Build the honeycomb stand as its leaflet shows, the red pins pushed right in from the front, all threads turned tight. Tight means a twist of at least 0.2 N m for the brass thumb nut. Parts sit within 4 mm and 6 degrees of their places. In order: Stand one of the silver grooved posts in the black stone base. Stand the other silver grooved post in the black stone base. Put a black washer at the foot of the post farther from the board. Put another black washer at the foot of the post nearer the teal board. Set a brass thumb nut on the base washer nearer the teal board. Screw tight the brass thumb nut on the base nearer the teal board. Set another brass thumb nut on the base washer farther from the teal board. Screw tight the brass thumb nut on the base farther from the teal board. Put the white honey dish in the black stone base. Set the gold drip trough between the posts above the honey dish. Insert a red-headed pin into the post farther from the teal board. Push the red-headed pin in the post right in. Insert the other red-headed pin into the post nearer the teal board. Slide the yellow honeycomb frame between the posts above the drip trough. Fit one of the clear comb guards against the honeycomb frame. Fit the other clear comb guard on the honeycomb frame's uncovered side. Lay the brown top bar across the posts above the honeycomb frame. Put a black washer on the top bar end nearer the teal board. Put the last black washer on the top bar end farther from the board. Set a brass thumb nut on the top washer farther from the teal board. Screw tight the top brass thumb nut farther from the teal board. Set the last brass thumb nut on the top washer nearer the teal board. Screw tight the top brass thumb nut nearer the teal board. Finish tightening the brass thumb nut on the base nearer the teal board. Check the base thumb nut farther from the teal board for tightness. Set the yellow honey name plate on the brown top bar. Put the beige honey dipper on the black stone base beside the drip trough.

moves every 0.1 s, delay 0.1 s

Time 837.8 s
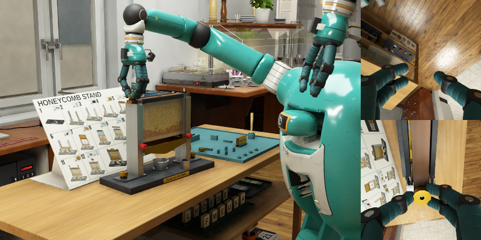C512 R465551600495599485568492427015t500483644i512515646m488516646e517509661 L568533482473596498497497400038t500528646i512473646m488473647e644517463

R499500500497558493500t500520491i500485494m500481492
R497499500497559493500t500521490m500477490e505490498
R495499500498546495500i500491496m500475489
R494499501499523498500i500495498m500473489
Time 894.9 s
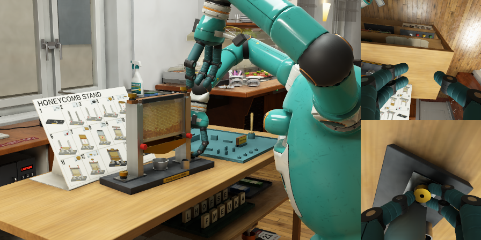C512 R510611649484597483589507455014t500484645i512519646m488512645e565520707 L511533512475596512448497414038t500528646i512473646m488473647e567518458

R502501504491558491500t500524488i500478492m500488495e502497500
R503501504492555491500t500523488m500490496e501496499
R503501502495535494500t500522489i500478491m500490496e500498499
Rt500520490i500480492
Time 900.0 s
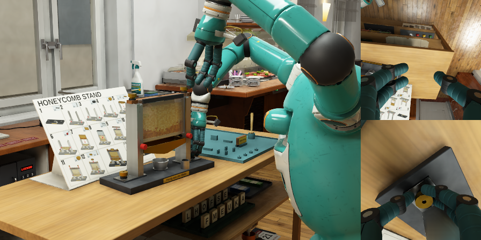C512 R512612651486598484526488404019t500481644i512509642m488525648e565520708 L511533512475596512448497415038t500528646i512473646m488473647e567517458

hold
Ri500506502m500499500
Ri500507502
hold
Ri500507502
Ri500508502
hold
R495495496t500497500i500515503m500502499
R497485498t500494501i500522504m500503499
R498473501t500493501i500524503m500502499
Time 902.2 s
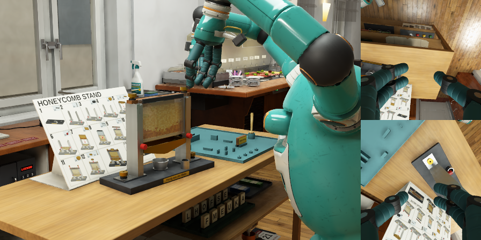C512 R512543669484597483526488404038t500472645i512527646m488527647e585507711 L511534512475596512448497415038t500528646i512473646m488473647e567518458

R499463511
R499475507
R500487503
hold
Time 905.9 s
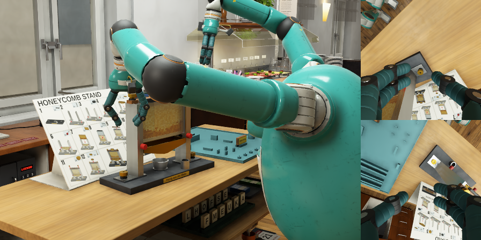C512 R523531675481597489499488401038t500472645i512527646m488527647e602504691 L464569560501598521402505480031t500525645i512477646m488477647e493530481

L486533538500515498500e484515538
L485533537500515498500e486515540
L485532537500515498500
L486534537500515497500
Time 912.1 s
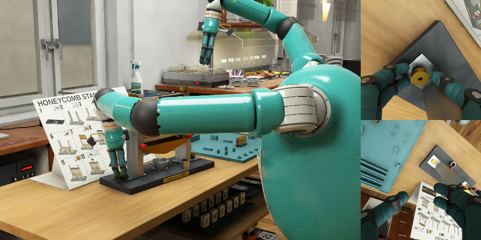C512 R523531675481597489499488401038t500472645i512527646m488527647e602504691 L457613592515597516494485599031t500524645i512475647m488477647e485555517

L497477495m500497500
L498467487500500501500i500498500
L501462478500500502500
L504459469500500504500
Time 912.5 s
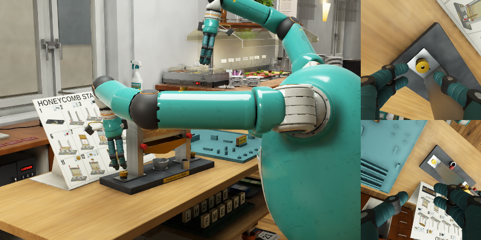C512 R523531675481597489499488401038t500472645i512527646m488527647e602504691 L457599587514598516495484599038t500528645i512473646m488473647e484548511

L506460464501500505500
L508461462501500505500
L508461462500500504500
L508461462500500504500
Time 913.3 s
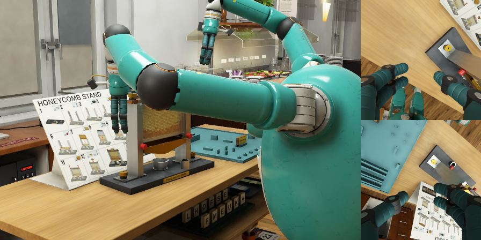C512 R523531675481597488499488401038t500472645i512527646m488527647e602504691 L462564554498598518498482598038t500528645i512473646m488473647e494531478

L508461463501500504500
L507461462500500504500
L507461463500500505500
L507463464500500505500
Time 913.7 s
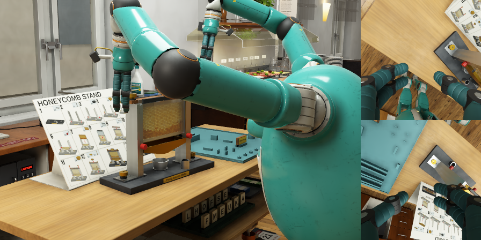C512 R523531675481597489499488401038t500472645i512527646m488527647e602505691 L466547537490598520499480598038t500528645i512473646m488473647e503524467

L507465466500500504500
L505473474500500503500
L503482483500500502500
L501491491500500501500
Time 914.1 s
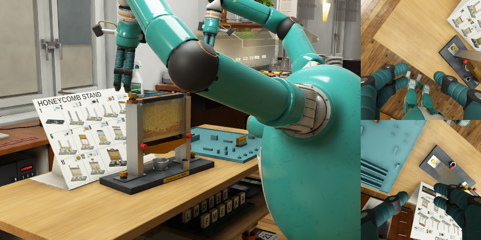C512 R523531675481597489499488401038t500472645i512527646m488527647e602505691 L468534525485597520500480598038t500528645i512473646m488473647e509521461

hold
hold
R500500500
B500499501
B498495507
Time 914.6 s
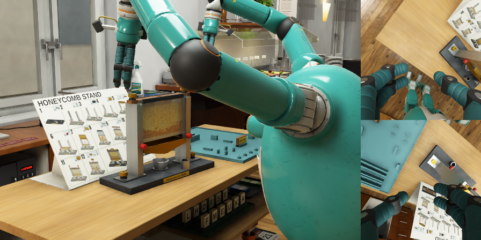C512 R523531675481597489500488401038t500472645i512527646m488527647e602505691 L468534525485597520500480598038t500528645i512473646m488473647e509521461

B495489518
B491481530
B489474540
B487470546
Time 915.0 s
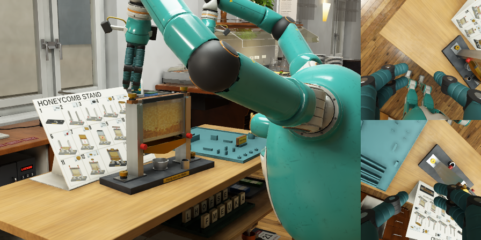C512 R520531674482598488506488401038t500472645i512527646m488527647e599505694 L475534520484597519493479598038t500528645i512473646m488473647e518521460

B487469548
B488470546
B489474540
B492481531
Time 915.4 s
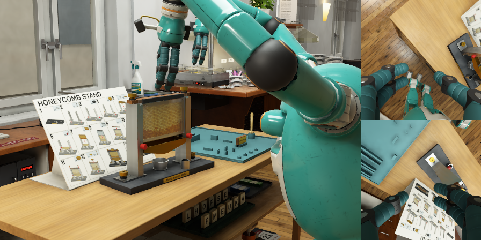C512 R515531674483597485520488403038t500472645i512527646m488527647e589505704 L492534515481597517480480596038t500528645i512473646m488473647e543521461

B495488520
hold
hold
hold
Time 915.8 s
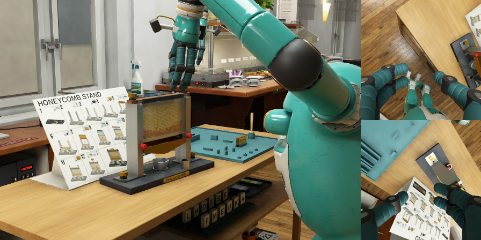C512 R513531673484597484525488404038t500472645i512527646m488527647e585505708 L498534514480597516475480595038t500528645i512473646m488473647e555521463

hold
hold
hold
hold
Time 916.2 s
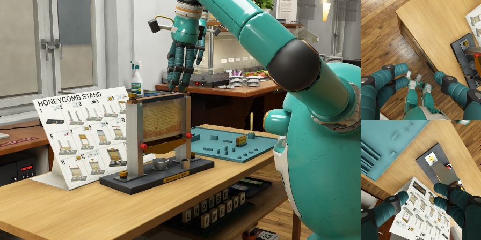C512 R513531673484597484525488404038t500472645i512527646m488527647e585505708 L498534513480597516475480595038t500528645i512473646m488473647e554521462

hold
R507508505501497500500t500505500i500495500m500495500
R515518512502494499500
R523528518502492498500m500495500
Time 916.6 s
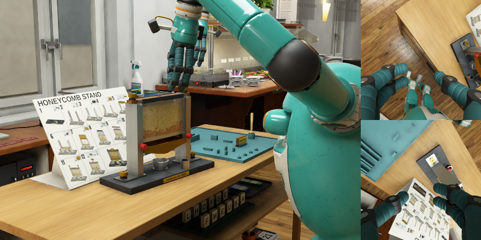C512 R516535675485598485529490405032t500475645i512524646m488524647e588507711 L498534513480597516475480595038t500528645i512473646m488473647e554521462

R528534522503489498500t500501500i500499500m500499500
R531537524503488498500t500506498i500495499m500495499
R532538523503487498500t500502500i500497500m500498500
R532539523504487498500t500505499i500496499m500495499
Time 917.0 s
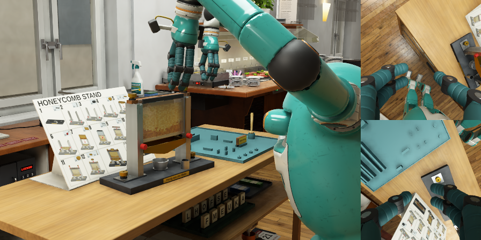C512 R529551686490599487545493411023t500480644i512520646m488520646e601518718 L498534513480597516475480595038t500528645i512473646m488473647e554521462

R532539524504488498500t500499501i500500501m500500501
R532538524504488498500t500504499i500497499m500496499
R532538524504488498500t500498501i500501501m500501501
R531538524504487497500m500501500e533525502
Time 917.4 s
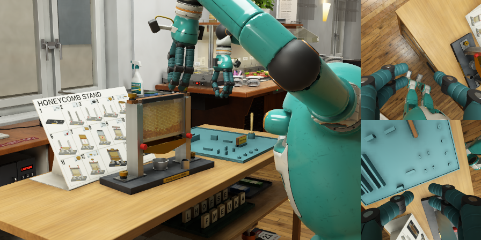C512 R541567695494599492559497419020t500481645i512519646m488518646e612526721 L498534513480597516475480595038t500528645i512473646m488473647e554521462

R531538524503487497500
R531538524503488498500
R532538523504488498500
R531538522504488498500e532518492
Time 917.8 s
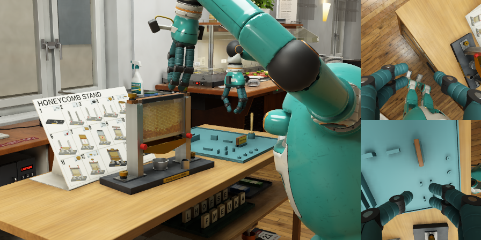C512 R557586707498600497575499434024t500479645i512520647m488520647e631538719 L498534513480597516475480595038t500528645i512473646m488473647e554521462

R526536519503490498500e528509491
R516530512502494499500e517500493
R506524505501497499500
R501512501
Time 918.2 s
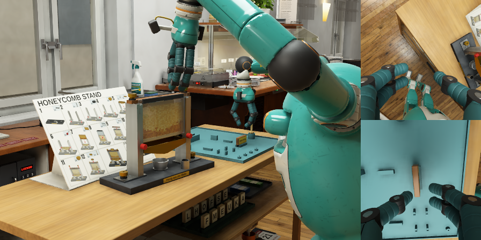C512 R565600713500600500581500442024t500479645i512520647m488520647e639540717 L498534513480597516475480595038t500528645i512473646m488473647e554521462

R500504500
hold
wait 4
R499500500
hold
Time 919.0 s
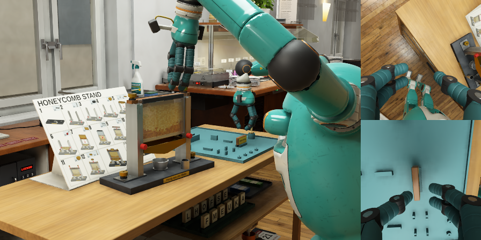C512 R565601713500600500581500442024t500479645i512520647m488520647e639540717 L498534513480597516475480595038t500528645i512473646m488473647e554521462

hold
hold
R498507503
R496515505499500500500
R496519505498500500500
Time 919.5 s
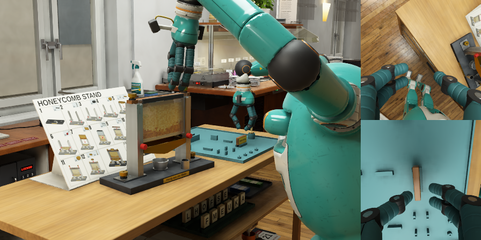C512 R564603714500600500581500442024t500479645i512520647m488520647e637539717 L498534513480597516475480595038t500528645i512473646m488473647e554521462

R497521503
R499519502e494492501
R500515500
R500508499
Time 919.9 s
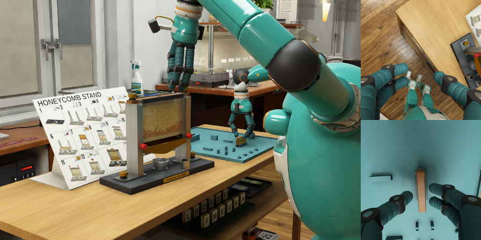C512 R563611715500600498581499442024t500479645i512520647m488520647e635537718 L498534513480597516475480595038t500528645i512473646m488473647e554521462

R500502500
hold
hold
Rt500504500i500495500m500496500
Rt500505500i500494500m500495500
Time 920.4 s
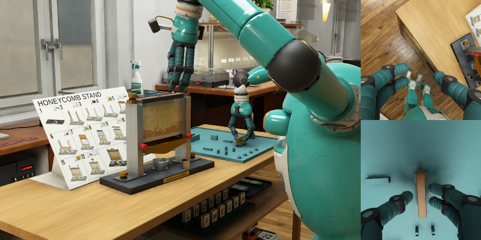C512 R563613715500600498581499442023t500480645i512520647m488520647e635536718 L498534513480597516475480595038t500528645i512473646m488473647e554521462

Rt500505500
Rt500505500i500494500m500495500
Rt500505500i500494500m500495500
Rt500505500i500494500m500495500
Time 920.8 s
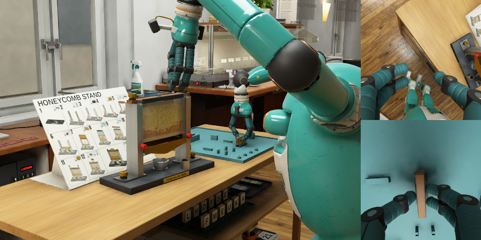C512 R563613715500600498581499442011t500486646i512513647m488514647e635536718 L498534513480597516475480595038t500528645i512473646m488473647e554521462

Rt500501500i500499499m500495500
Rt500504498i500496498m500498499
Rt500509496i500492496m500495497
Rt500514494i500489496m500492496
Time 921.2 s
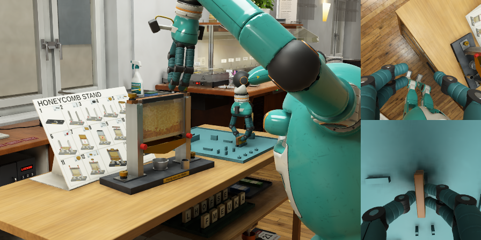C512 R563613715500600498581499442009t500487646i512512647m488512647e635536718 L498534513480597516475480595038t500528645i512473646m488473647e554521462

Ri500489496m500491496
hold
hold
R499488499
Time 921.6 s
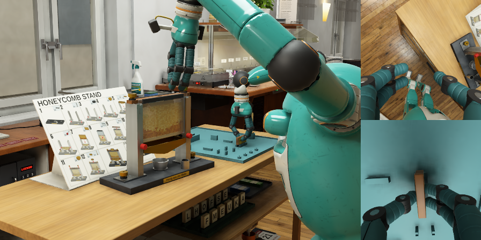C512 R563613715500600498581499442007t500488645i512512647m488512646e635536718 L498534513480597516475480595038t500528645i512473646m488473647e554521462

R497476496
R489470487
R481467478500501500500
R476465472
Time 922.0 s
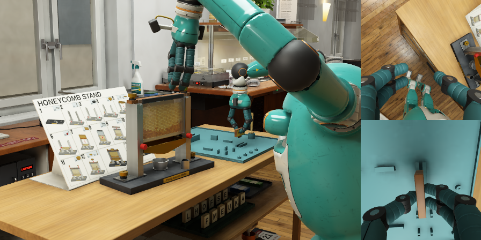C512 R558600709500600498581499441007t500488645i512511647m488512646e632535719 L498534513480597516475480595038t500528645i512473646m488473647e554521462

R474465470500502500500
R474465470
R474465469500501500500
R474465469500501500500
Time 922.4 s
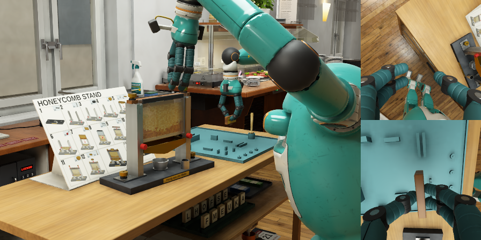C512 R549586698500600499580499440007t500488645i512511647m488512646e621530721 L498534513480597516475480595038t500528645i512473646m488473647e554521463

R474465470500502500500
R474465470500502500500
R474465470e462477491
R474465469500501500500
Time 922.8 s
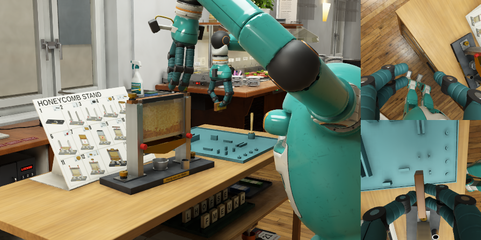C512 R537571684500600499579499438007t500488645i512511647m488512646e604523720 L498534513480597516475480595038t500528645i512473646m488473647e554521463

R474465469500502500500
R475466470500502500500
R474465470
R474466469500501501500
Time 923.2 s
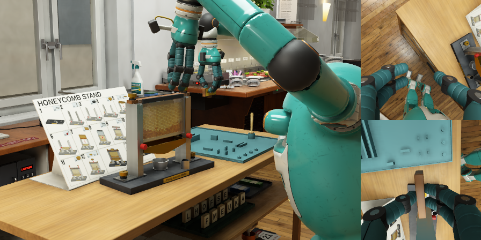C512 R525553669500600499577499436007t500488645i512511647m488512646e584510711 L498534513480597516475480595038t500528645i512473646m488473647e554521462

R474467469e468476472
R472470467500502500500e469477469
R470477464e467481466
R468486462500501500500e467486465
